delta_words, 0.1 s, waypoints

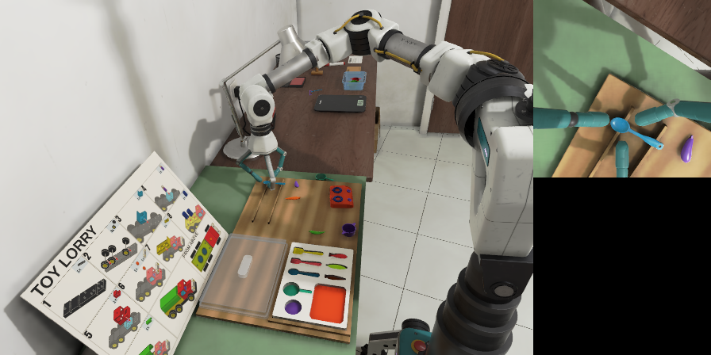R -60 697 918, 0 100 0, 97 0 -25, 33, tips 0 -23 167, 20 11 167, -20 11 168. Camera 699, -5 58 81, 100 9 0

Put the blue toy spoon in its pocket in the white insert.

R left 1 down 3 tipleft 1 close 1i501500501m500500500
